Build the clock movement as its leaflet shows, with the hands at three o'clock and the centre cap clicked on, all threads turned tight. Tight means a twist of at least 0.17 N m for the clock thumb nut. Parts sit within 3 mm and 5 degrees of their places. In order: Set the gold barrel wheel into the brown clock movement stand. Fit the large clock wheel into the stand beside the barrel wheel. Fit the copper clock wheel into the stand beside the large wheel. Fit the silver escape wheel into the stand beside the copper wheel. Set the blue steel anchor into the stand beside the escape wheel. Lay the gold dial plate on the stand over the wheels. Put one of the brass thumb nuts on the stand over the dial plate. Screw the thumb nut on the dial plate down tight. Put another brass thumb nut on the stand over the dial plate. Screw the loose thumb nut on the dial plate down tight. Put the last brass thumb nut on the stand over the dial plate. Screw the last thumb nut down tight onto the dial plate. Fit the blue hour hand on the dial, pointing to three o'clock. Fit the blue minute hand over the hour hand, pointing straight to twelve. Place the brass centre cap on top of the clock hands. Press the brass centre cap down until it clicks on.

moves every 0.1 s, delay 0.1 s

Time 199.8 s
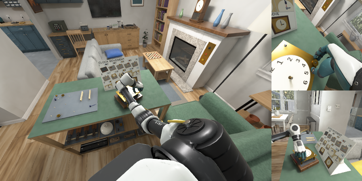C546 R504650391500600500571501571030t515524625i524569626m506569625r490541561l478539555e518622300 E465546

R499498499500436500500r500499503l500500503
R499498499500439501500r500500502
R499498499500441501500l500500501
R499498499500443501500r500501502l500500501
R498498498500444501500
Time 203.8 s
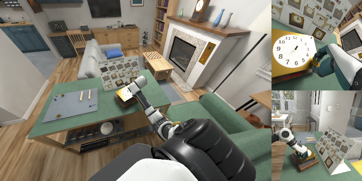C546 R504650391499600500516501599017t515529624i524561625m506561625r490541558l479541553e528625297 E465546

R499498498500563499500
R499498498500563498500r500502499
R499498499500562498500
R499498499500558499500
R499497498500550499500
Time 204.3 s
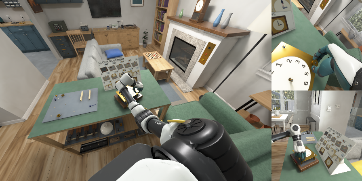C546 R504650392499600500591500541017t514529624i524560625m506561625r490543556l478542551e510616307 E465546

R500497498499544500500
R499497498499536500500
R499497498500522500500
hold
hold
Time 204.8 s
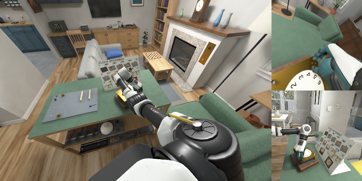C546 R504650391500600500596500473017t514529624i524560625m506561625r490543556l478542551e501597320 E465546

R499497498499499500500t503512497i499493498m500494498
R499498498499495500500t501505499i499497499m500497499
R499498498500481500500t500499500i500501500m500501500
R500498499500466500500t500497500i500502500m500502500
R500498498500455500500t500495500i500504500m500504500
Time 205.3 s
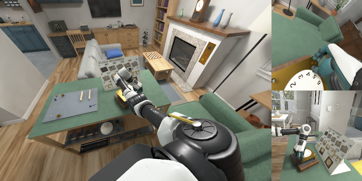C546 R504650391500600500599500489020t515528624i524562626m506562625r490543556l478542551e504605315 E465546

R500498498501449500500t500495500i500507500m500507500r500499502l500499501
R499499498501445500500t500498500m500507499r500498506l500499503
R500498499501444499500t500501500m500504500r500498504l500499503
R500498499500444499500i500501500m500501500r500497505l501498506
R500498499500445500500r500498504l500499503
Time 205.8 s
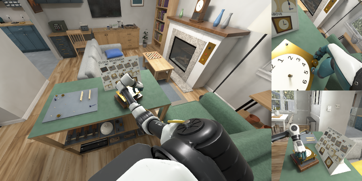C546 R504649391500600500568500573031t514524624i524569626m506570625r490541560l478541554e518623300 E465546

R500498499500445500500l500500503
R499498499500444500500r500500502l500500502
R499498498500455501500r500500502
R499498498500477501500t501500500
R499499499500493501500r500501501l501500501
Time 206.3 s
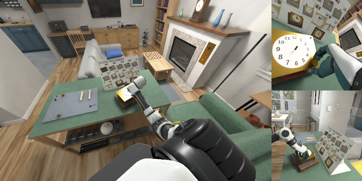C546 R503649391501600500488500599030t514525624i524569626m506569625r490539565l478539558e538625297 E465546

Rr500501501
hold
hold
hold
R500499500
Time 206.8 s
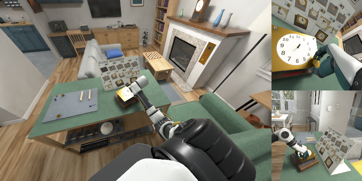C546 R503650391500600500486500599030t515525624i524569626m506569625r490540566l479540559e539625297 E465546

R500499500
R500499500
hold
hold
R500498499500501500500t500504500i500494500m500495500
R500498499500502500500
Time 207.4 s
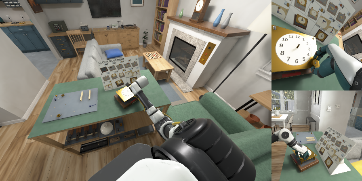C546 R504650392500600500486500599029t515525624i524569626m506569625r490540566l479540559e539625297 E465546

R499498499500503500500t500504500i500494500m500495500
Rt500499500i500494500m500495500
R499499500500502500500i500494500m500495500
R500499500500506500500i499498499m500495500
R500499499500523500500m500495500
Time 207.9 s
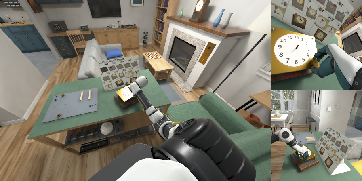C546 R504650392500600500492500600021t515525624i524560626m506561626r490540566l479540559e537625298 E465546

R500499498500542500500t500504499i499496499m500499499
R499499498500553500500t501509499i499493499m500498499r500500499l500500499
R499499498500555499500t501514497i499491498m499496498r500500497l500500497
R499499498500555499500t502515496i499491497m499493497
R500499498500555499500t503515496i498490497m499492497r500500497
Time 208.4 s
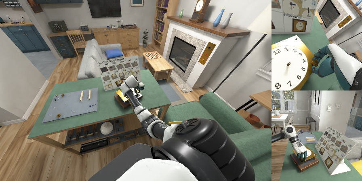C546 R504650392499600500569500572017t513528624i524559626m506560625r490540564l479540557e516621301 E465546

R500499498500556499500r500500497l501501498
R500499498500555499500l501501498
R499499498499550500500t504515496r500500497l501501498
R499499498499544500500r500500497l500500498
R499499498500536500500
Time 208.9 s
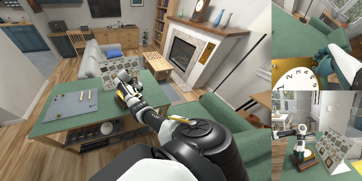C546 R504650392500600500600500491017t513528624i524558626m506560626r490540560l479541554e503602317 E465546

R499499498500521500500t505515496m500492496r500501497l500500498
hold
hold
R500498498500500500500r499501499l500501499
hold
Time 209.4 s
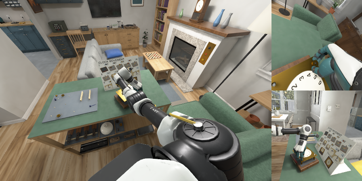C546 R504650391501600500596499473017t514528624i524559626m506560625r490541557l479541552e501596321 E465546

hold
Rr500502499
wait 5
R499498499500499500500t502509498i499494498m500495498
R499499499500496501500t500502500i500499500m500499500
R499499500500482501500t500498500i500502500m500502500
